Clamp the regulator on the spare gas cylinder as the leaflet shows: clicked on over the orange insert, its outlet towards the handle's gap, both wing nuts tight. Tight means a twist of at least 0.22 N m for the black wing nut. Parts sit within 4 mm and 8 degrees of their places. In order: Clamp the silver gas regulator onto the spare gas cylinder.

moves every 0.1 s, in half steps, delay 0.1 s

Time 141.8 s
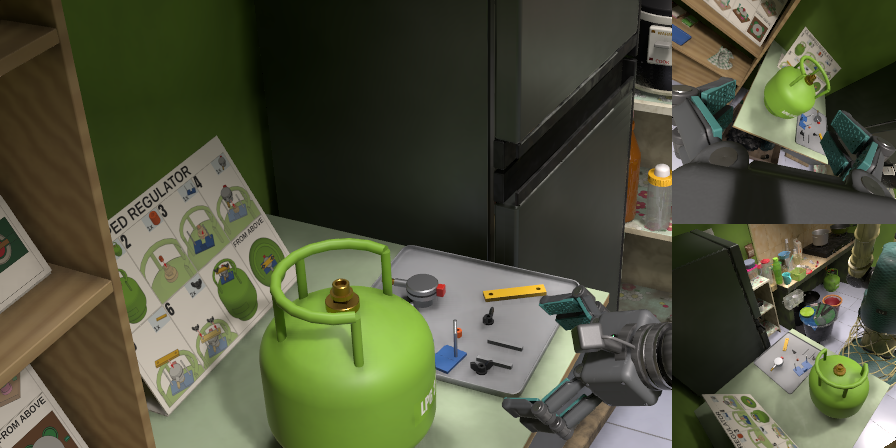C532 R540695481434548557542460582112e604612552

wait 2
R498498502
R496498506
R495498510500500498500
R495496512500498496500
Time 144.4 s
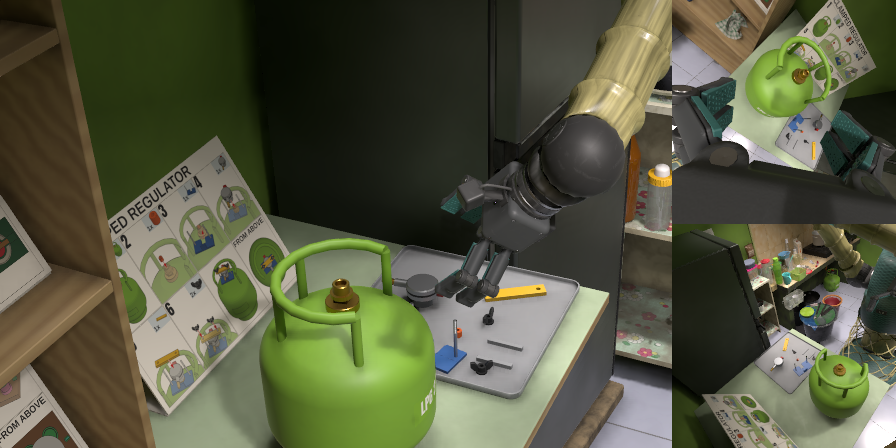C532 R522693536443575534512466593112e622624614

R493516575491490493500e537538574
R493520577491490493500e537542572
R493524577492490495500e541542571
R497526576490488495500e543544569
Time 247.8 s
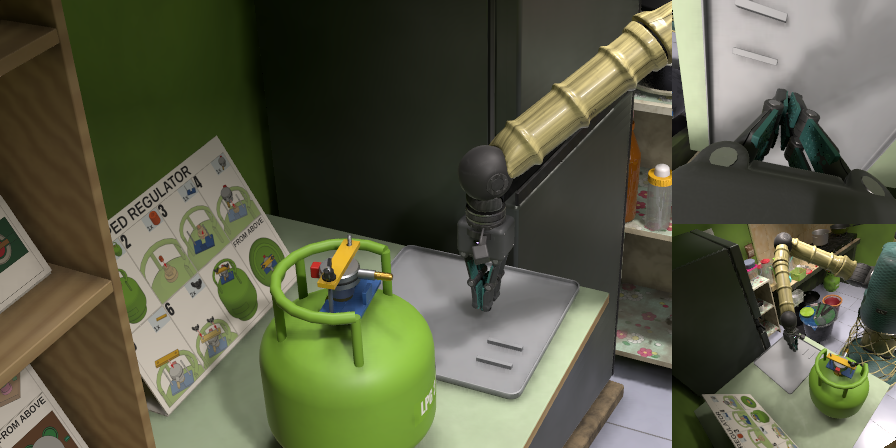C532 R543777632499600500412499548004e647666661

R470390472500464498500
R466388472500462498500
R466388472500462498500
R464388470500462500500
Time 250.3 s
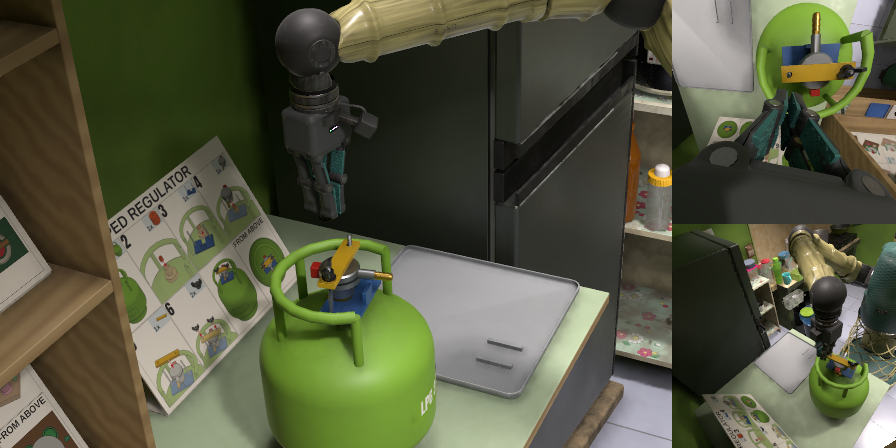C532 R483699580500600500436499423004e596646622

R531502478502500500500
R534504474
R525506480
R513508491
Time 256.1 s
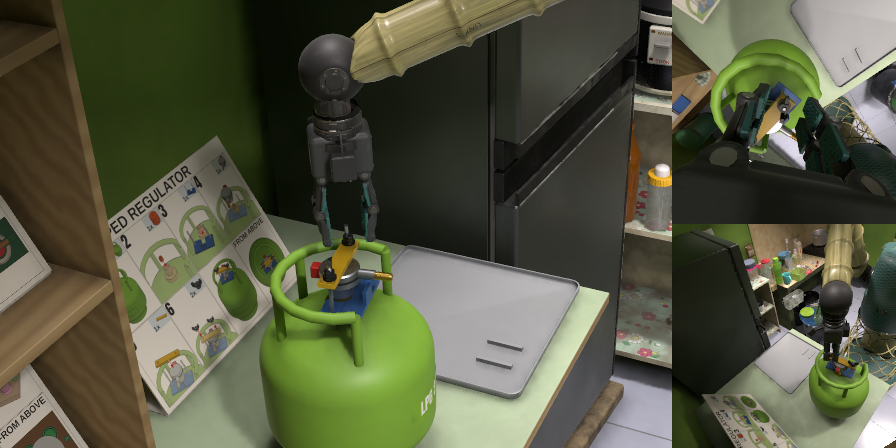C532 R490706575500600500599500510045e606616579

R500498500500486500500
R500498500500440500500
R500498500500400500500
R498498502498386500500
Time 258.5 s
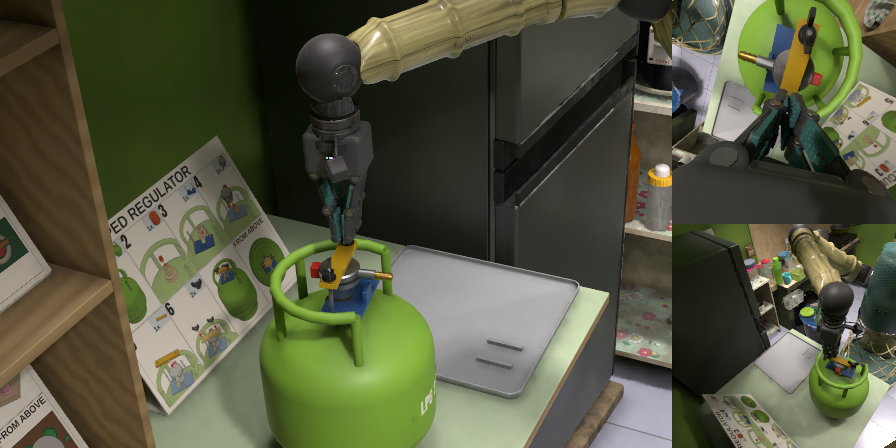C532 R490706575501600500408501539004e601643622

R500500498502612500500
R500498498504612500500
R500500498502614500500
R500500500502616500500e512454439
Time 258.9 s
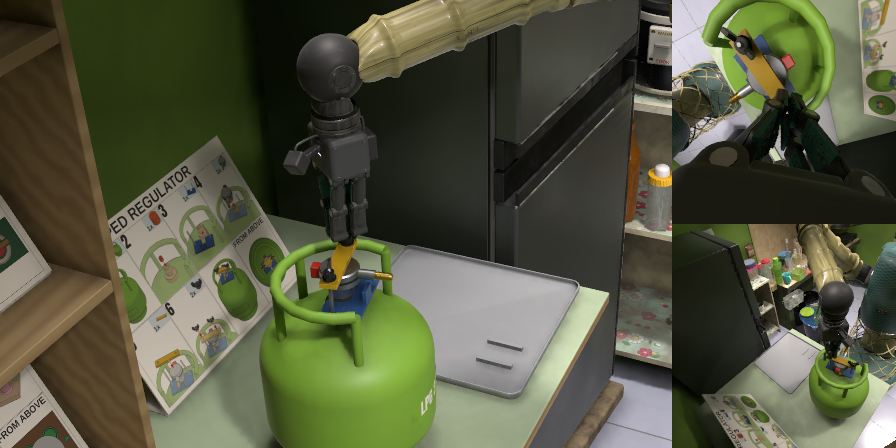C532 R490706575501600499470501595004e603633612

R500500500502616500500
R500500498504616500500
R500500500504616500500e506458421
R500500500502618500500
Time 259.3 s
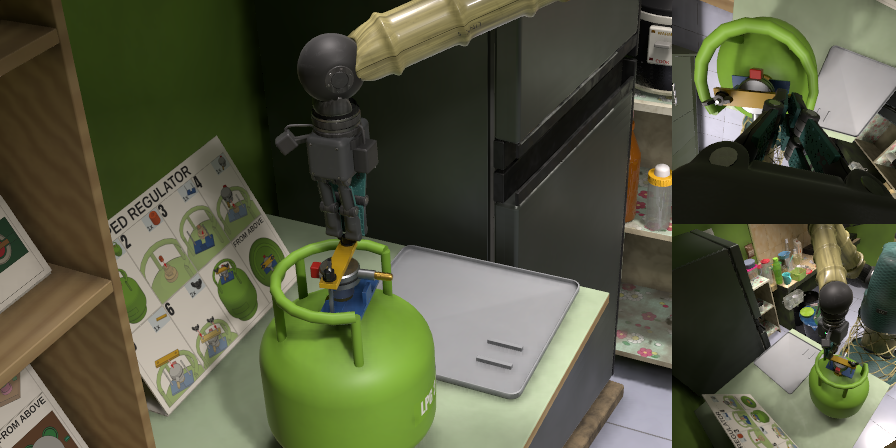C532 R490706575500600499555501583004e605624599

R500498500504618500500e502464414
R500498502504594500539
R500498500504546500500
R500500502502512500500
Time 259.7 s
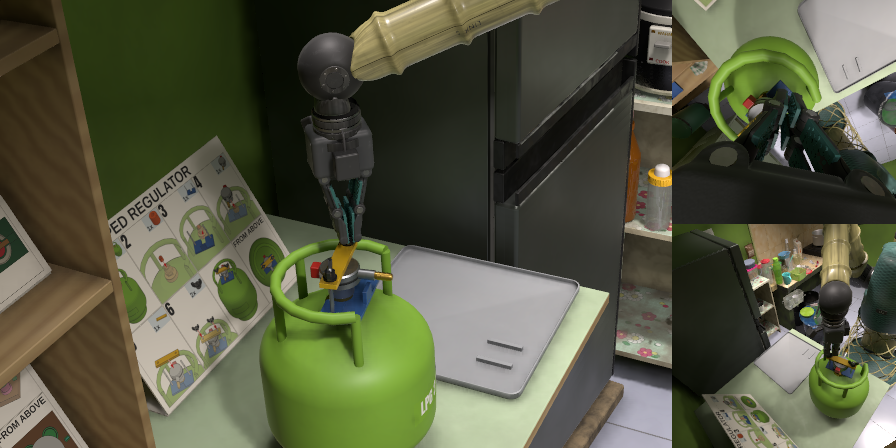C532 R490706575500600499599500512012e606616582

hold
hold
hold
R500500498500476500500
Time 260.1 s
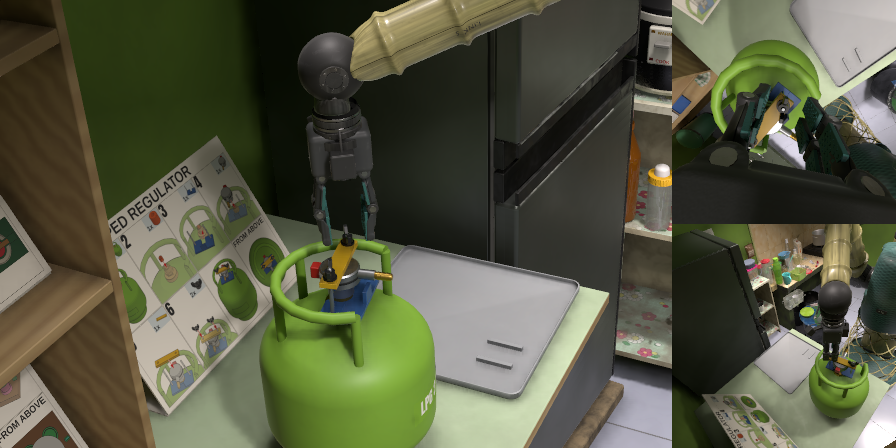C532 R490706575500600499600500510045e606616581

R500500498500430500500e499514544
R500500500500396500500
R500500500498386500500
R500500500498384500500e497538576
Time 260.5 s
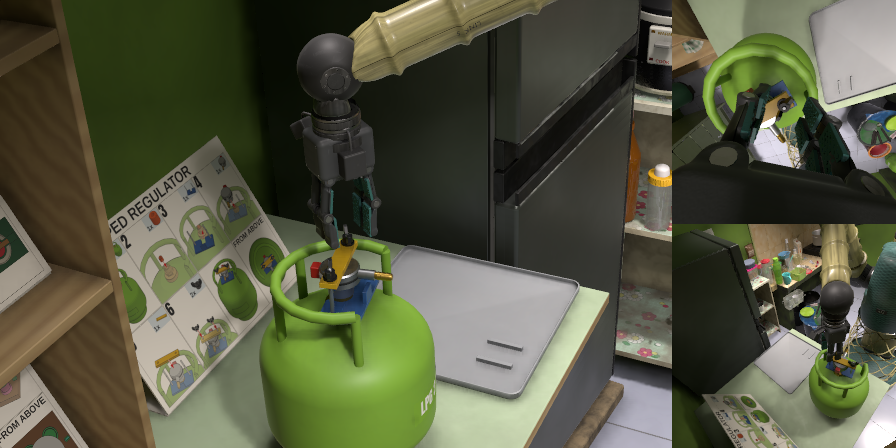C532 R490706575501600500584499554045e606619590

R500500500498384500500
R500500498498384500500
R500500500498384500500e492544561
R500502500498386500500
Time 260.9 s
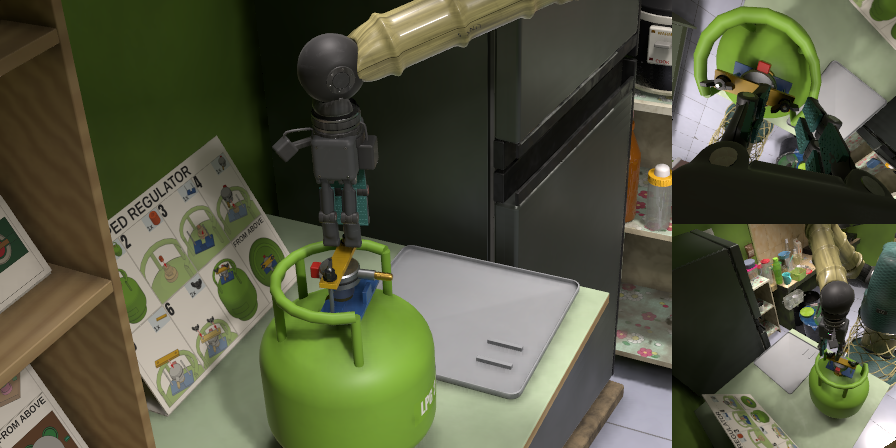C532 R490706575500600500499500600045e604631610

R500500498498388500500
R500500498498388500500e487542545
R500502500498388500500
R500500498500390500484
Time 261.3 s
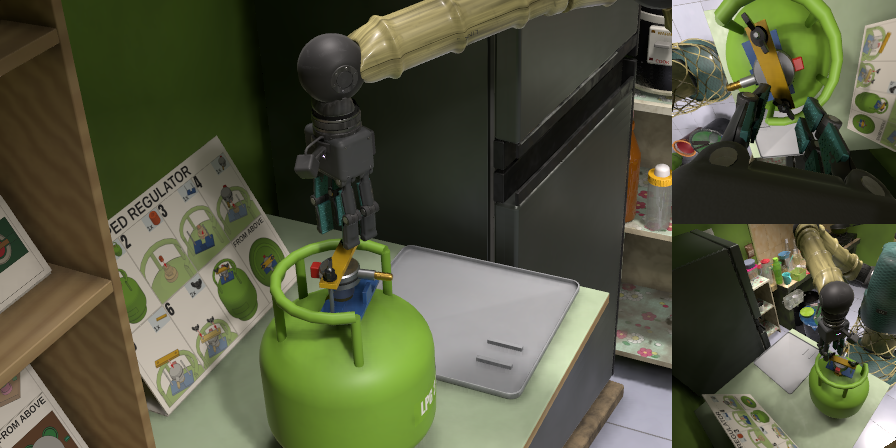C532 R490706575500600500431501572045e602638618

R498500498500392500500
R500500500498402500460
R500500500498440500471
R500500500500480500500
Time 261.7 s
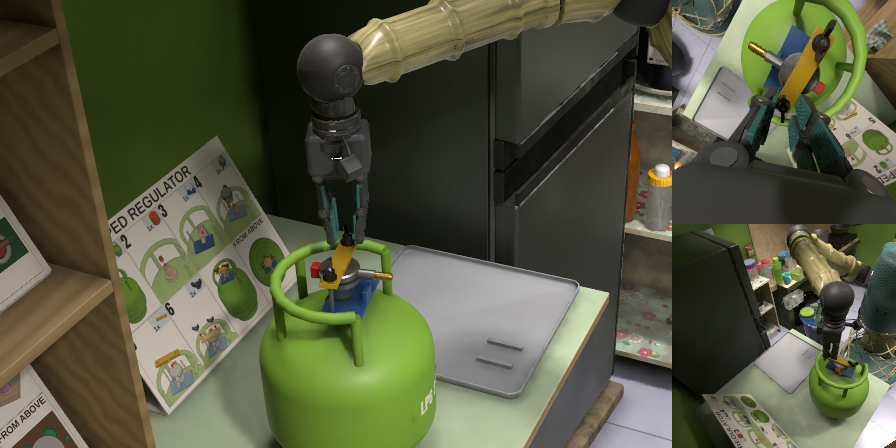C532 R490706575500600500400500499015e599648626

hold
hold
hold
R500500498500544500500e507478483
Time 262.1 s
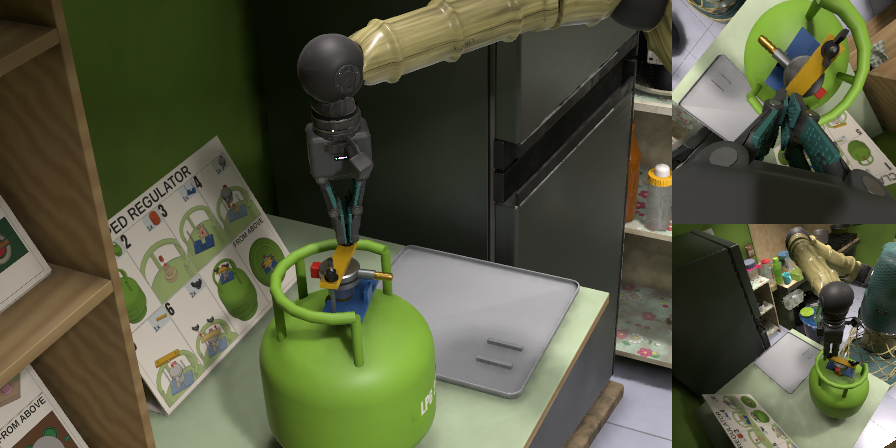C532 R489706575500600500400500490004e599649627

R500498498500590500500
R500498496502606500500
R500500498502610500500
R500500500502612500500e513454457
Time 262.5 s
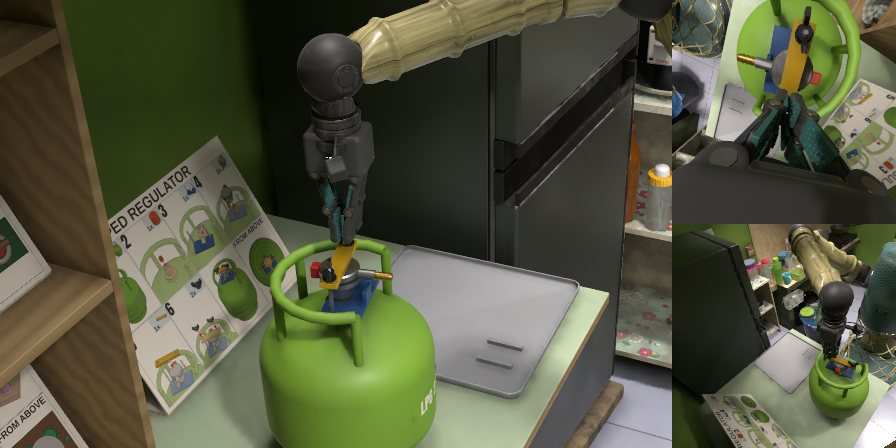C532 R490706575500600499410501543004e601643622

R500500500502612500500
R500500498504612500500
R500500498502614500500e510452441
R500500500502618498500
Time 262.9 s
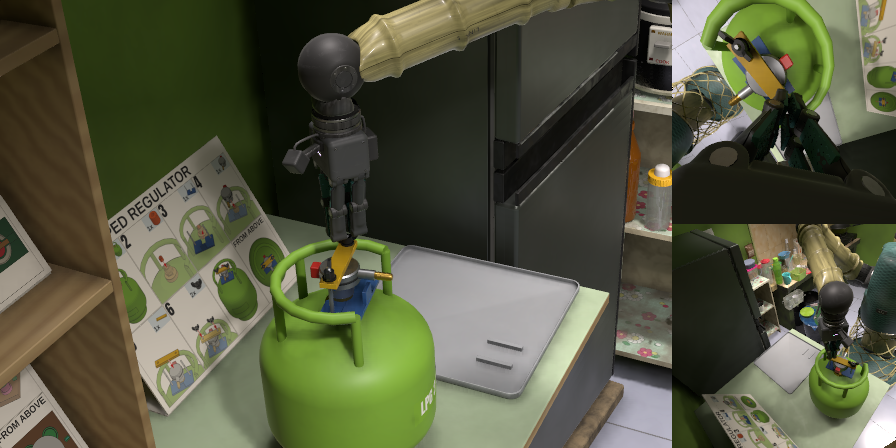C532 R489706575500600499484501599004e604630609

R500500498502618498500
R500500500504616500500e507456427
R500500500504616500500
R500500498502616500500e504462418
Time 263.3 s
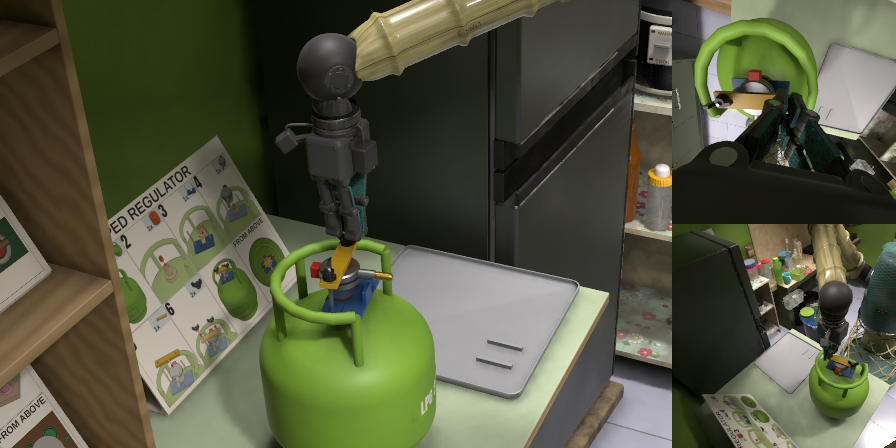C532 R490706575500600499559501580004e605623598

R500500500502616500539
R500498500504584500500
R500498500504536500500
R500500502502508500500
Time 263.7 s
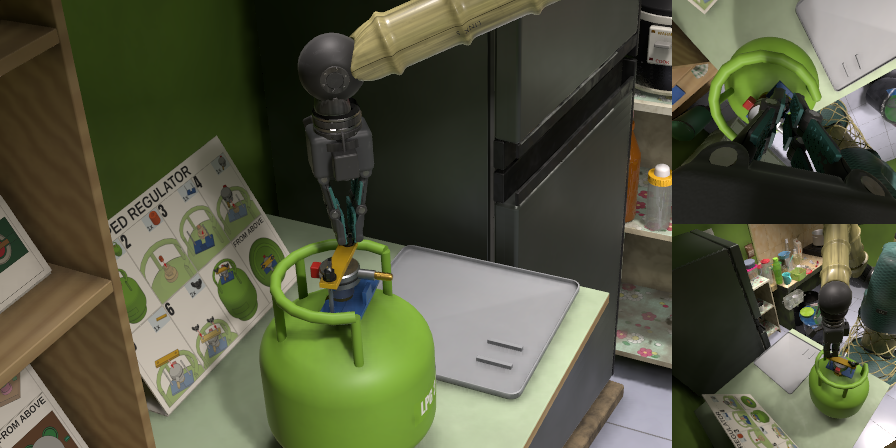C532 R490706575500600499599500514020e606617583

R500500502
R500500498500468500500
R500500496500420500500e500518554
R500500502498392500500
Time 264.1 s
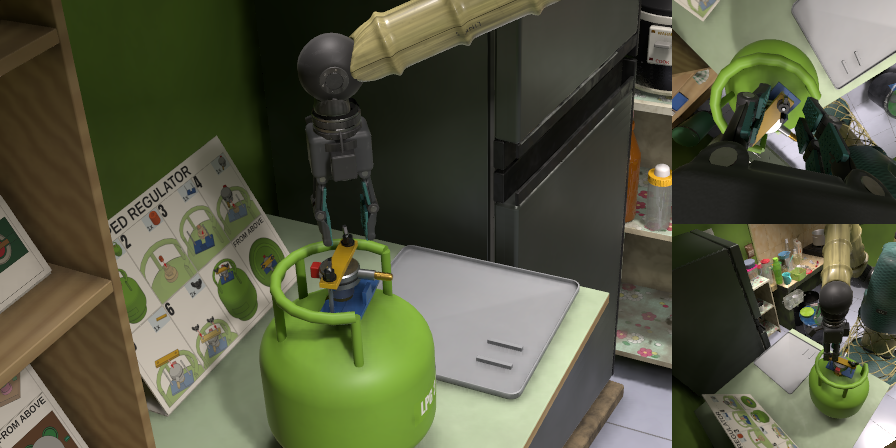C532 R490706574500600500598500519045e606617584

R500502502498384500500
R500500500498382502500e495538573
R500500498498384500500
R500500498500386500500
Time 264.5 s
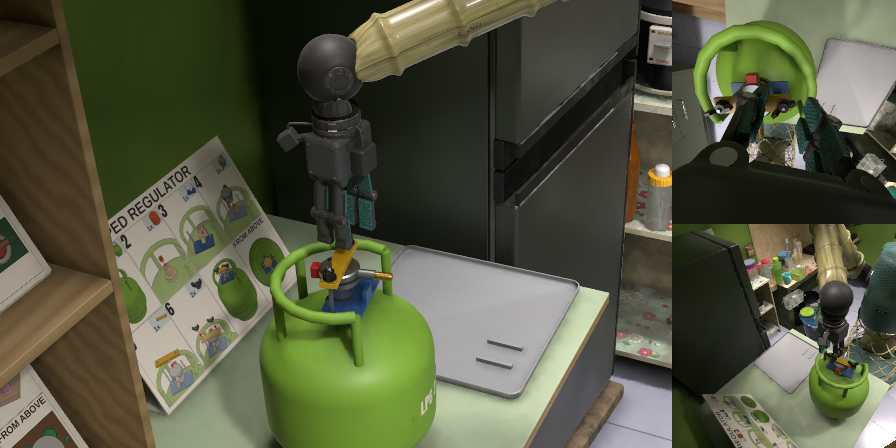C532 R489706575500600500548500588045e605624600

R498502500498384500500
R500500500498384500500e490544555
R500500498498388500500
R500498496498390500500
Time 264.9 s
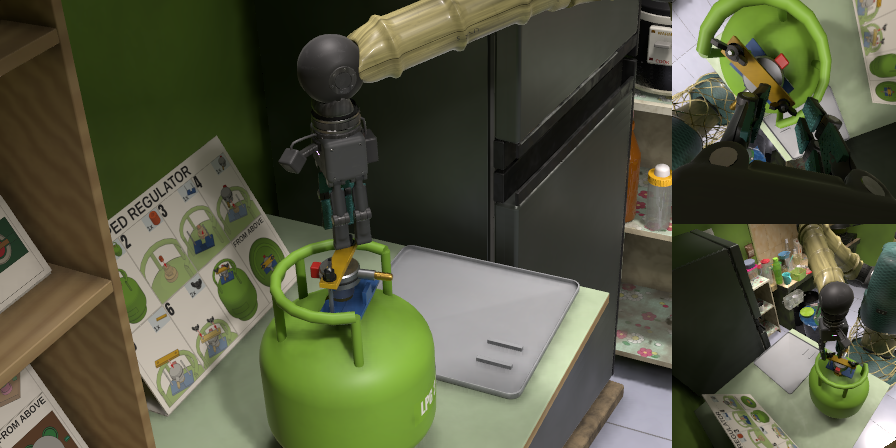C532 R489706575500600500453500588045e603637617

R500502500498390500500
R500502502500390500484e488540535
R500500498500392500500
R500498496500408500460
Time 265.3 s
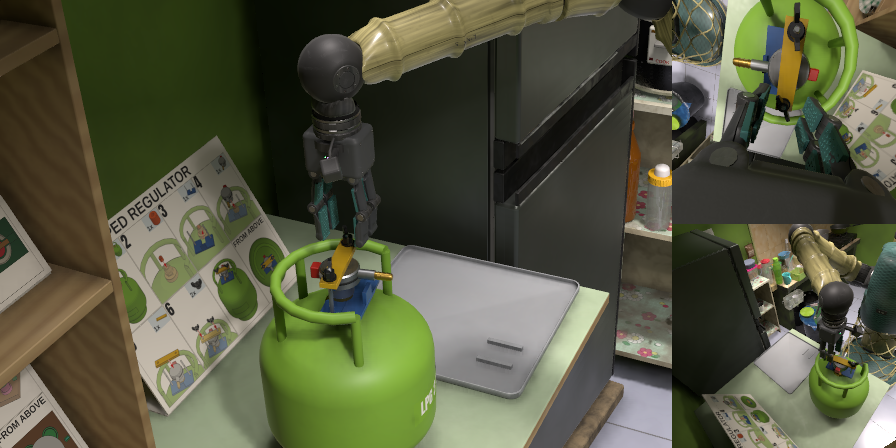C532 R490706575500600500406500533042e601644623

R500500500500450498471
R500502500
R500500498500498500500
R500500498500514500500
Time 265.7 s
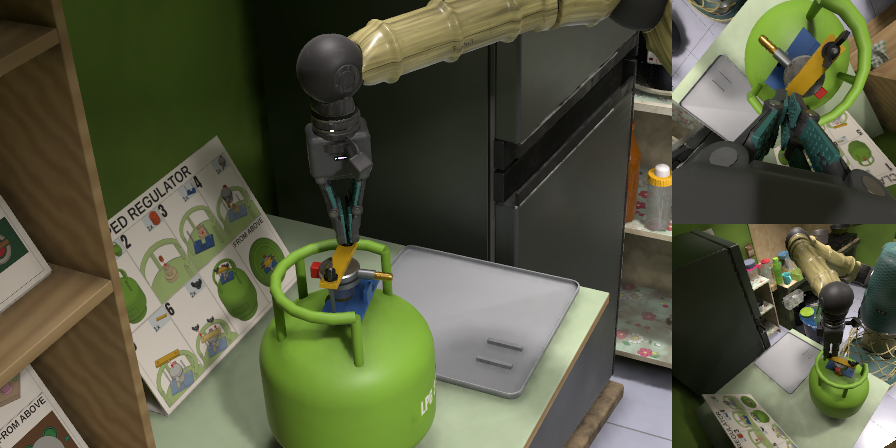C532 R490706575501600500401501490004e599649627

R500500498500556500500
R500500498500592500500
R500500498502606500500e516454465
R500500500502610500500
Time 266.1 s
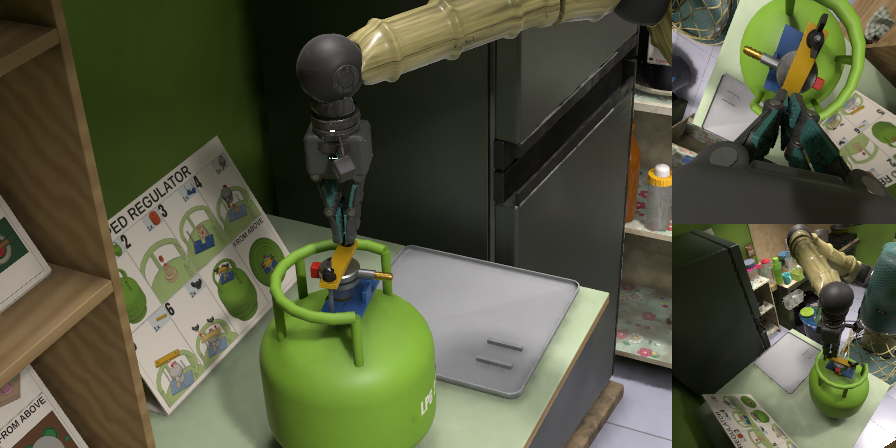C532 R490706575501600499404501528004e600645624

R500500500502610500500
R500500500502610500500
R500500500504610500500e512452447
R500500498504612500500
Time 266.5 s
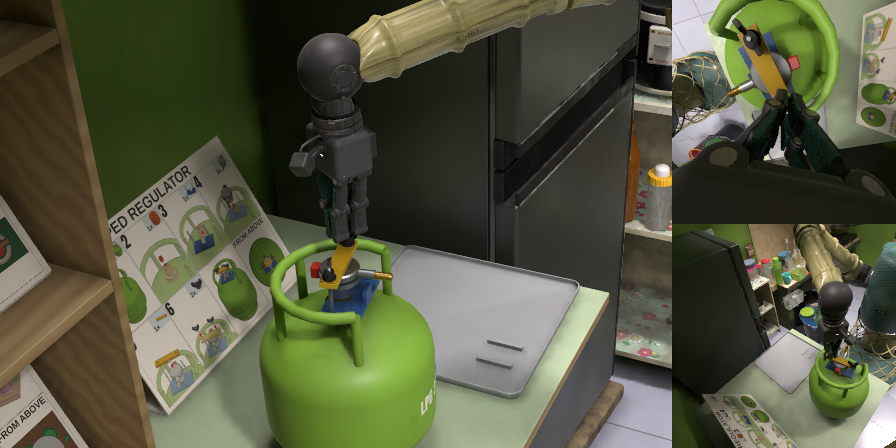C532 R490706575500600498457502590004e603636616

R500500498504614500500
R500500500502616500500e507456433
R500500500502616500500
R500500498502616500500e505458421
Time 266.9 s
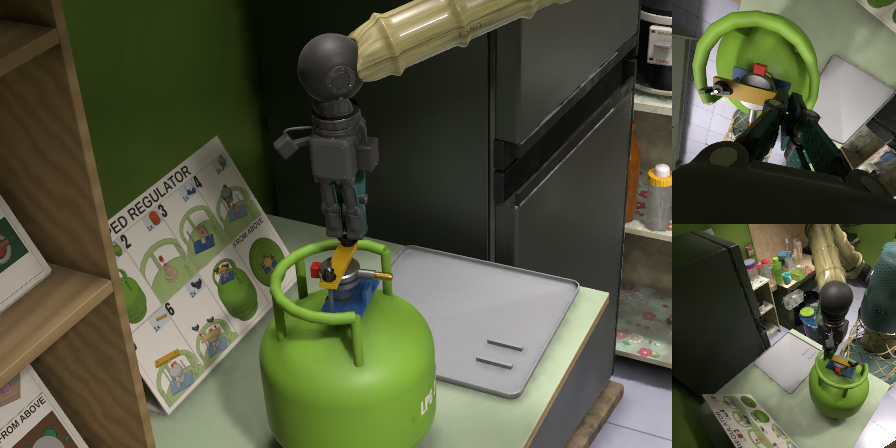C532 R490706575500600499552501585004e605624599

R500500500504616500500
R500500500504614500539
R498500500504580500500
R498500500502534500500
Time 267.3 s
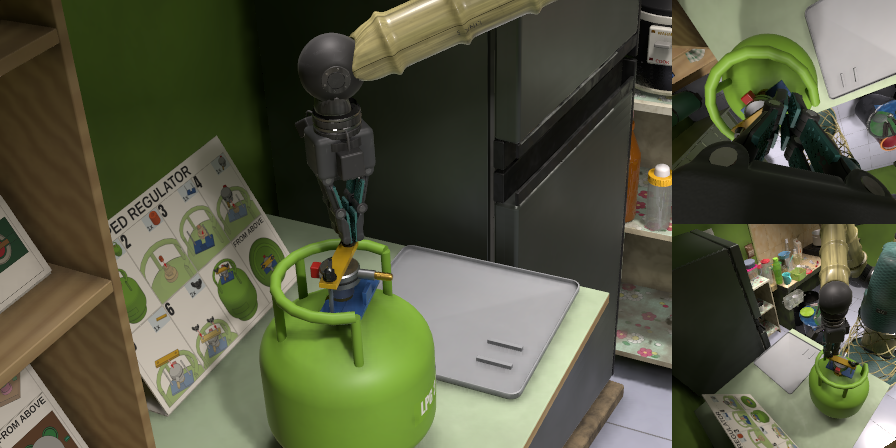C532 R490706575500600499598500517012e606617584

R500500500
R502500500502498500500
R500498500502462500500e499506518
R498500498500416500500
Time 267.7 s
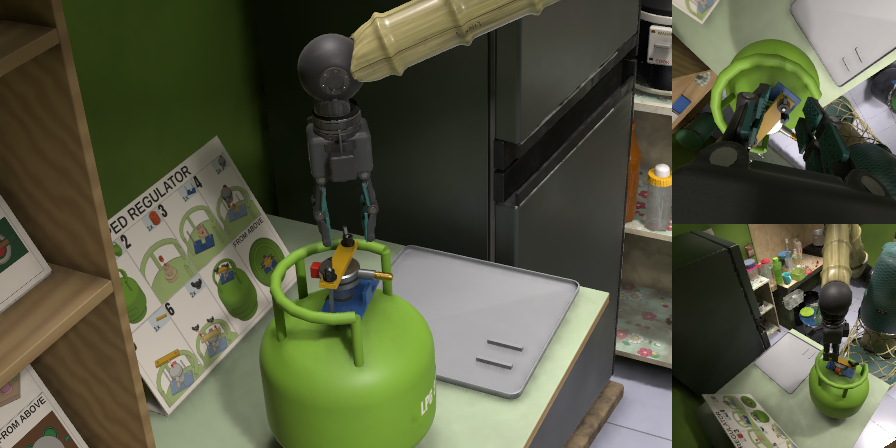C532 R490706575501600500599500514045e606617584

R500502502498390500500
R500502502498384500500e497536578
R500500498498384500500
R500498496498384500500
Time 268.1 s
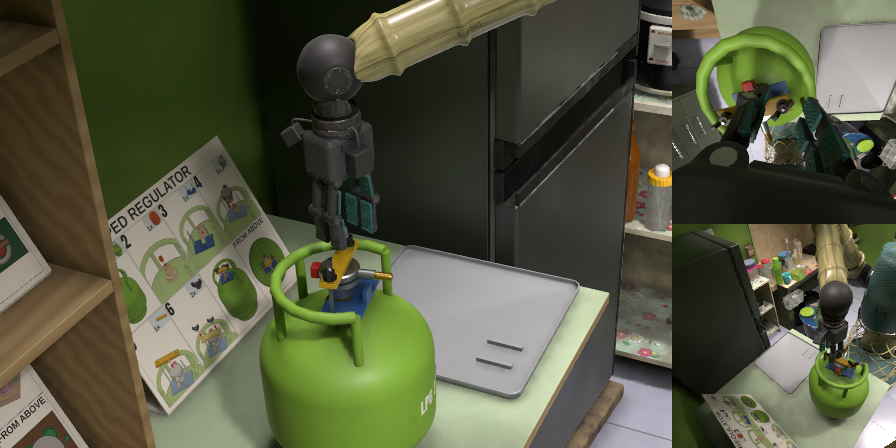C532 R490706575500600500556500583045e605625601

R500500500498386500500e494542561
R500502502498390500500
R500500498498388500500
R500500498498390500500
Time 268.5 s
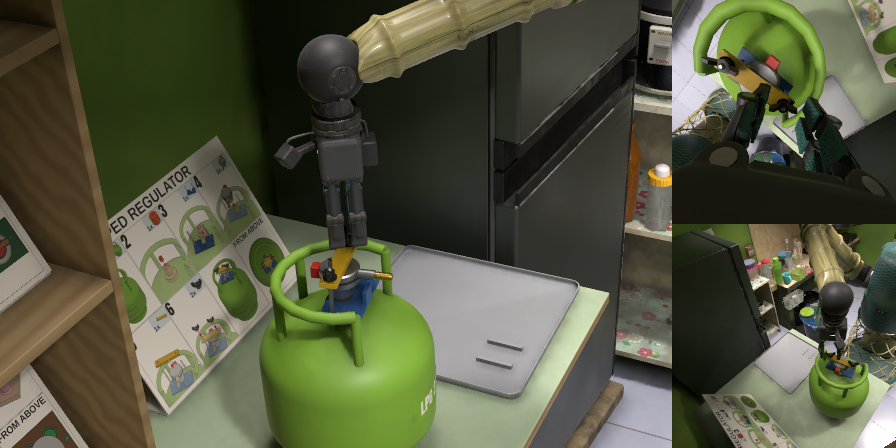C532 R490706575500600500483500599045e604632611

R500502500498390500500e489540541
R500500498500390500500
R500498496500390500484
R500502498498392500500
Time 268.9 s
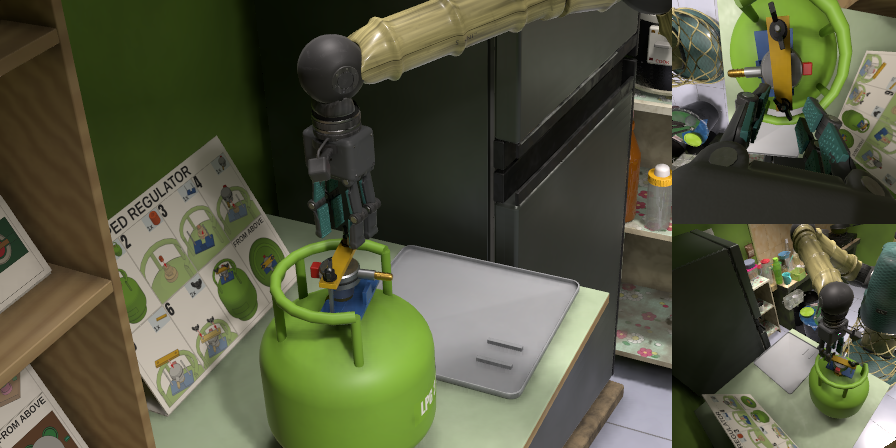C532 R490706575500600500410500543045e600644623

R500502502498408500460
R500500500500450500471
R500498496500484500500
hold
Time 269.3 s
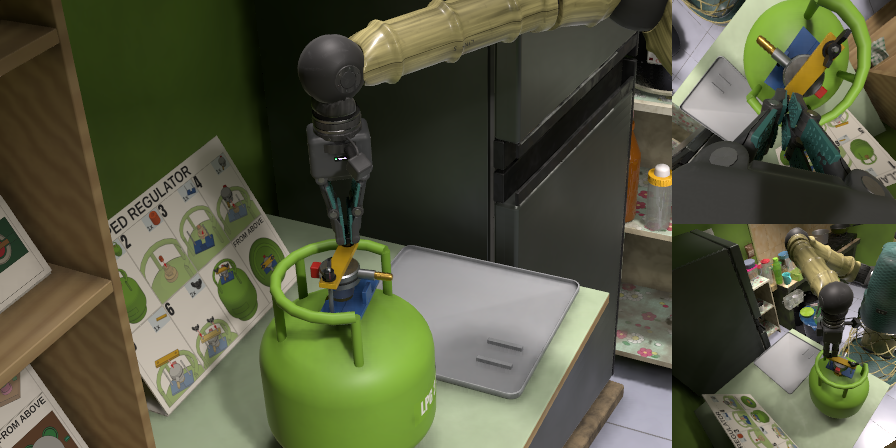C532 R490706575500600500400500491005e599649627

R500500498500514500500
R500500498500556500500
R500500498500592498500e512462471
R500500498500606500500
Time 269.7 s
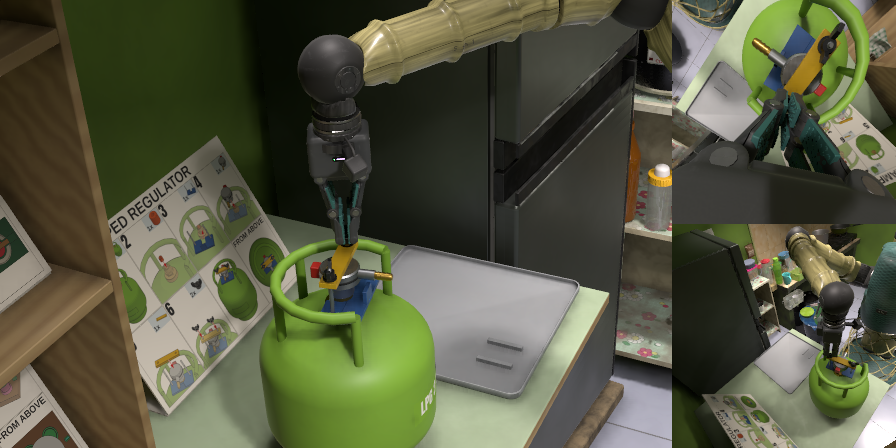C532 R490706575500600500400500509004e599648626

R500498498502610500500
R500500498502610500500
R500500498502610500500
R500500498502610500500e512452447
